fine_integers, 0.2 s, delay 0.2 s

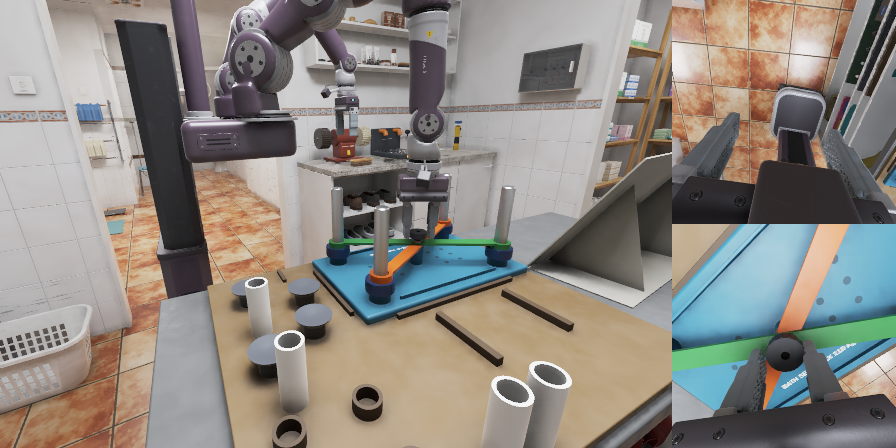R 323 -381 952, -1 1 -100, -88 48 1, 41. L 438 180 1137, 0 0 -100, 0 -100 0, 94. Base. Camera -108 -884 1192, 40 86 -32, 90 -43 -2
32284,-38118,95178,15994,-26990,-139,4098,43779,17995,113680,-31407,2,27,9400,0,0,0

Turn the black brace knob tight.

31356,-38036,95168,16008,-27009,-59,3992,43913,18011,113637,-31418,1,15,9400,35,-2,8
